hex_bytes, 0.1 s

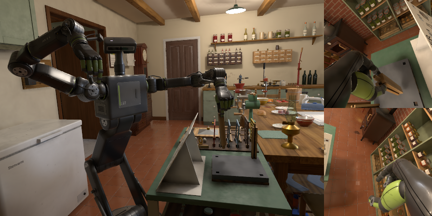R -249 27 807, 0 100 0, 71 0 -70, 22, tips 15 21 124, 15 72 125, 6 43 74, -10 40 66, -21 39 60. L 288 228 1077, -1 100 1, -6 -1 100, 10, tips 15 -29 125, 16 -63 126, 6 -44 68, -10 -41 61, -22 -40 55. Base. Camera 514, -1 17 99, 100 4 0

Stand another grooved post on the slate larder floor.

7FC802802804806800C688008008008008008008008008008008008008008008008686CF85A7F77F389BFFF800800800800800800800800800800800800800800800800800800
